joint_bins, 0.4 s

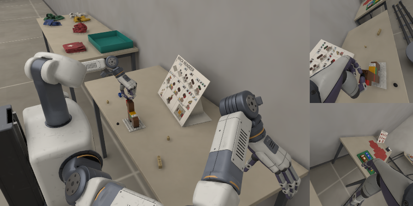R joints 134 65 -109 103 -106 111 -90, 498 -439 328, 0 0 -100, 42 -91 0, 96, tips 15 -12 123, 21 106 124, 4 106 125, -13 107 122, -28 104 102. L joints 52 90 -48 103 118 -69 -49, 447 415 149, 0 0 -100, -53 85 0, 3, tips 18 -32 107, 19 -57 109, 6 -44 66, -10 -42 59, -22 -40 53. Torso joints 597. Base. Camera 25 -700 853, 39 75 -53, 88 -48 -2

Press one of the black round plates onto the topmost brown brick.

128 128 128 128 128 128 128 255 128 128 128 128 128 128 128 128 128 128 128 128 128 128 128 126 129 127 129 129 131 127 0 128 128 128 128 128 128 128 128 128 128 128 128 128 128 128 128 128 128 128
